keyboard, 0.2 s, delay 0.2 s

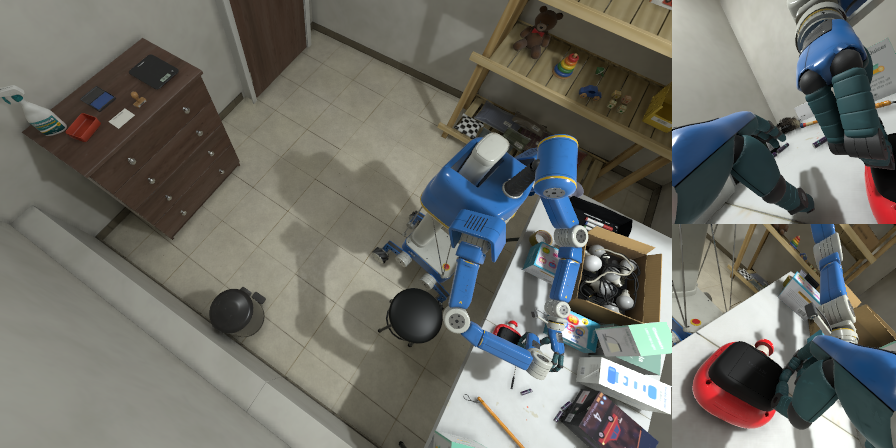R 825 1482 65, 0 100 0, 65 0 76, 0, tips 18 38 106, 20 53 107, 6 43 66. L 909 1481 1, -30 76 -58, -12 57 81, 85, tips 15 3 124, 21 -97 125, 4 -97 125. Base. Camera 1531, 2 92 38, 100 -2 0

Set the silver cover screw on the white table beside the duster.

R> r5
